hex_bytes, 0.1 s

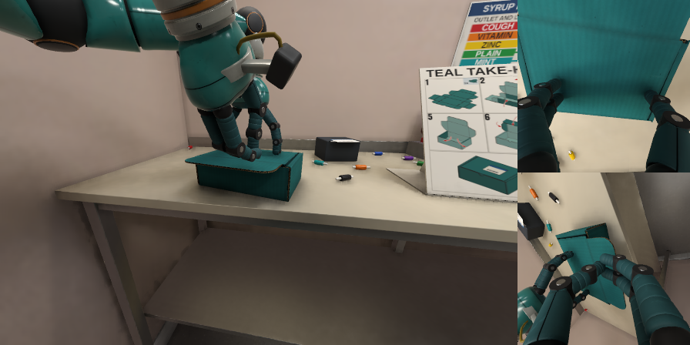R -13 47 260, 22 80 55, -48 58 -66, 0, tips 0 -6 144, 12 3 146, -12 3 146. L -22 73 419, -1 100 -2, -95 0 32, 119, tips 0 69 145, 12 -68 146, -12 -68 146. Base. Head 22 19. Camera 161, 0 32 95, 100 0 0

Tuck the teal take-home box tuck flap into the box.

7CD8058207E87C577AFFB8008008008008008008008008008008008008008008000D9800800800800800800800800800800800800800800
